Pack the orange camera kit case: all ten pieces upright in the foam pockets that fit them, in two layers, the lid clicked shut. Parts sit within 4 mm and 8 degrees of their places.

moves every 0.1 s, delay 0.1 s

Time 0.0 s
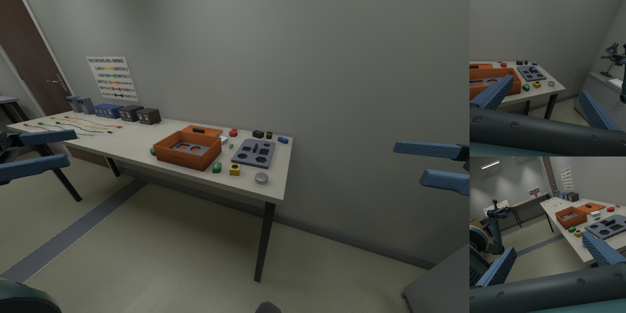C532 R567532303414512549550511586110e612594244 L423535316581508559559502419110e390597254 E510532

hold
E493509
E478530
E463550
E459555
E470540
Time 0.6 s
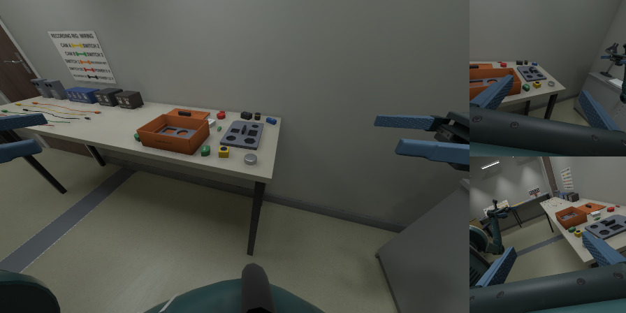C542 R558528312408512538539511591110e609591259 L413531307573508568568502427110e388594242 E503542

hold
hold
hold
hold
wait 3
R500496500e500496500 L500496500e500496500
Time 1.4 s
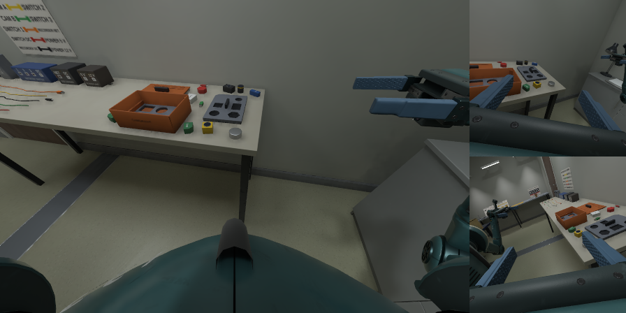C546 R553527316406512533534511593110e608589266 L409530303569508572572502431110e388593237 E500546

R500489500e500489500 L500489500e500489500
R500482500e500482500 L500482500e500482500
R500477500e501478501 L500477500e499478501
R500474500e502475502 L500474500e497476501
R500476500e502476502 L500476500e497476501
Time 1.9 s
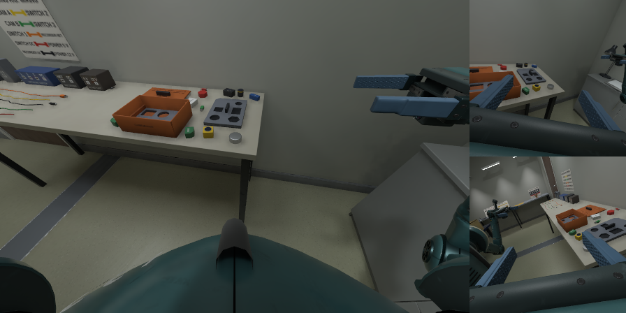C546 R553526316406512533534511593110e608587267 L409529303569508572572502431110e387590237 E500546

R500479500e500480501 L500479500e499479500
R500481500e499481500 L500481500e501481500
R500480500e500480499 L500480500e501481500
R500480500e500480499 L500480500e501480500
R500480500e500480500 L500479500e500479500
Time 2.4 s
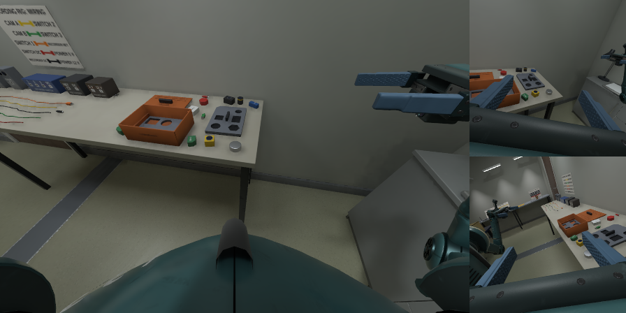C546 R553525316406512533534511593110e608587267 L409528303569508572572502431110e386590237 E500546

R500480500e500480500 L500480500e500480500
R500483500e499483498 L500484500e502483499
R500490500e497489496 L500491500e505489498
hold
hold
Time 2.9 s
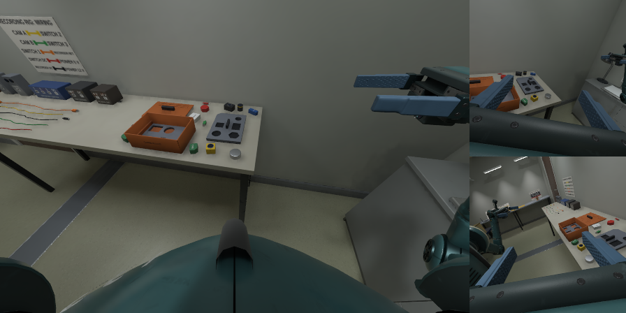C546 R553527316406512533534511593110e608589266 L409530303569508572572502431110e388593237 E500546

hold
hold
L500499500
R499504501499500498500 L500503503499500501500
R497514503497501495500 L502512510496500504500
